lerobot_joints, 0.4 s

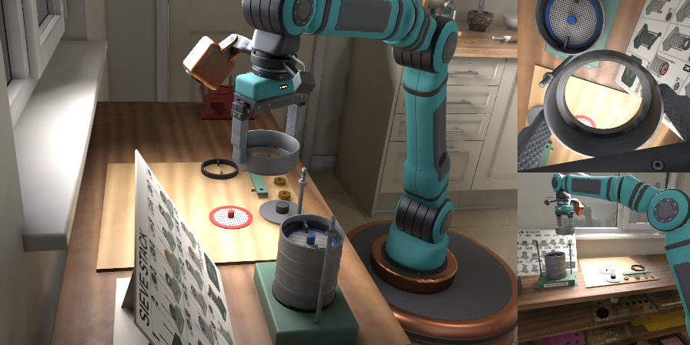R joints -27 20 62 0 98 96, 760 361 297, 0 -1 -100, 93 36 -1, 105. Camera 1098 1099 647, -37 -82 -44, -93 37 7
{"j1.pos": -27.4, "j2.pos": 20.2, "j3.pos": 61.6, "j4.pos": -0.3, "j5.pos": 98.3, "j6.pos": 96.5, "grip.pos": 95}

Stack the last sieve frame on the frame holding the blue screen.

{"j1.pos": -33.9, "j2.pos": 17.7, "j3.pos": 68.8, "j4.pos": 0.3, "j5.pos": 93.4, "j6.pos": 87.4, "grip.pos": 86}
